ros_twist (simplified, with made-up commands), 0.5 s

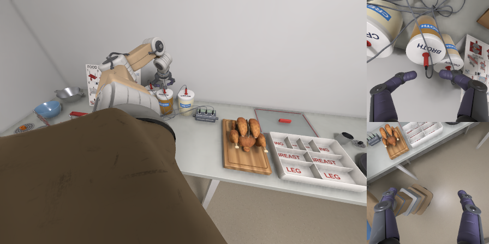R 285 -292 413, 36 38 -85, 48 -86 -18, 126, tips 0 -74 146, 0 74 147. L 223 822 218, 8 55 -83, -99 14 0, 42, tips 0 30 130, 0 -29 131. Base. Head 67 45. Camera 45 77 646, 28 65 -70, 92 -39 0

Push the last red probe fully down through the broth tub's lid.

right_twist: {linear: {x: -0.001, y: -0.001, z: 0.000}, angular: {x: 0.00, y: 0.00, z: 0.00}}
right_gripper: {position: 0.126}
right_thumb: {thumb_x: 0.000, thumb_y: 0.000, thumb_z: 0.000}
right_index: {index_x: 0.000, index_y: 0.000, index_z: 0.000}
left_twist: {linear: {x: -0.137, y: -0.051, z: 0.095}, angular: {x: 0.73, y: -0.17, z: -0.28}}
left_gripper: {position: 0.045}
left_thumb: {thumb_x: 0.000, thumb_y: 0.000, thumb_z: 0.000}
left_index: {index_x: 0.000, index_y: 0.000, index_z: 0.000}
cmd_vel: {linear: {x: 0.000, y: 0.000}, angular: {z: 0.000}}
head: {pan: 0.00, tilt: 0.00}
